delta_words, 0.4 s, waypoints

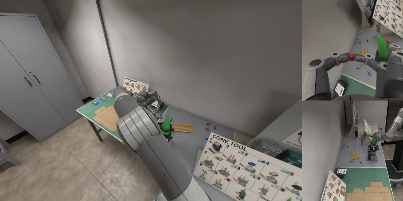R 63 463 556, 93 36 11, -15 62 -77, 9, tips 0 -19 158, 30 99 175, 0 14 160, -30 99 175. Base. Camera 904, 0 62 79, 100 0 0

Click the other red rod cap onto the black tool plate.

R left 6 down 40 near 31 tipnear 17 ccw 12 tipright 15 close 9t500505498i500501500m500491496r500501500 B500500500
